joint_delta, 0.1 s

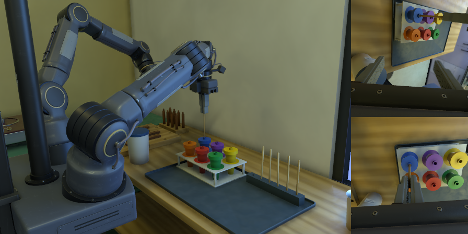R joints -17 73 39 39 -55 88 43, 607 66 1021, 3 0 -100, 0 -100 0, 4. L joints 17 33 2 80 19 73 -22, 519 232 1059, 1 -65 -76, 0 -76 65, 91. Torso joints 573. Base. Camera -244 -947 1380, 55 78 -28, 81 -58 -4

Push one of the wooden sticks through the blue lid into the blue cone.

R522524506532478459518496 L500500500499500501501500 T499 B500500500
